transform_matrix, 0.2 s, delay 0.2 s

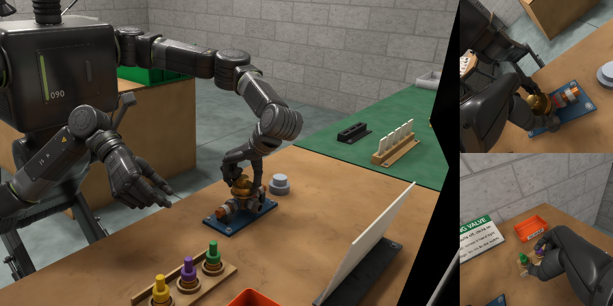R 499 -48 161, 54 54 -64, 71 -71 0, 19, tips 15 23 124, 15 70 125, 6 44 75, -10 40 66, -22 39 59. L 489 204 86, 0 0 -100, 100 4 0, 50, tips 15 -13 124, 24 -77 126, 7 -79 126, -10 -40 66, -21 -39 59. Base. Camera 1042 -486 563, -60 69 -40, 75 66 2
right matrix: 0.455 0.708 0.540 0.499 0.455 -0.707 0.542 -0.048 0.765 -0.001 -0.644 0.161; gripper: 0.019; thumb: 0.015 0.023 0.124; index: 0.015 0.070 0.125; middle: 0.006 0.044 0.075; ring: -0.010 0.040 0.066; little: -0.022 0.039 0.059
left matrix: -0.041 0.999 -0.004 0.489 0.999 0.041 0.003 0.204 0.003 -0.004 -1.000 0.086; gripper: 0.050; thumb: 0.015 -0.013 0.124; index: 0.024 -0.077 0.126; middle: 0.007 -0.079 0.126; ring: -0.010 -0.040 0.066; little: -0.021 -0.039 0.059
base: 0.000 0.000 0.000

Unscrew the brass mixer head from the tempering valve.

right matrix: 0.455 0.708 0.541 0.499 0.455 -0.707 0.542 -0.048 0.766 0.000 -0.643 0.161; middle: 0.006 0.043 0.074; ring: -0.010 0.040 0.067; little: -0.021 0.039 0.059
left matrix: -0.223 0.975 0.000 0.490 0.975 0.223 0.000 0.204 0.000 0.000 -1.000 0.087; gripper: 0.031; thumb: 0.018 -0.055 0.112; index: 0.022 -0.056 0.121; middle: 0.005 -0.057 0.119; ring: -0.010 -0.040 0.061; little: -0.020 -0.040 0.055
